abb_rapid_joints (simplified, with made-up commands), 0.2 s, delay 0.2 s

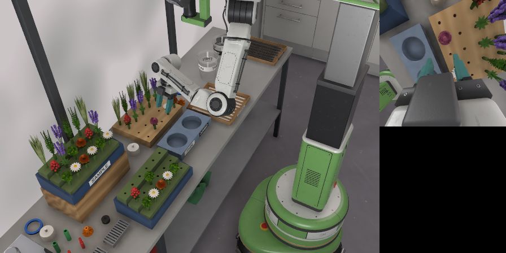R joints -107 37 107 118 -16 -103 -88, 631 172 897, 6 32 -95, 98 -19 0, 51. Torso joints 592. Base. Camera -285 1319 2192, 40 -59 -70, -85 -52 -5
MoveAbsJ [-106.7,36.9,107.1,117.8,-16.4,-102.7,-88.3], v10, fine, tool0;
g_MoveTo 50.8;
Set_torso [591.6];
Set_base [0.0,0.0,0.0];

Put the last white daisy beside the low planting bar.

MoveAbsJ [-98.6,32.0,107.5,116.6,-10.6,-104.7,-90.4], v200, fine, tool0;
Set_base [-0.1,0.1,0.0];
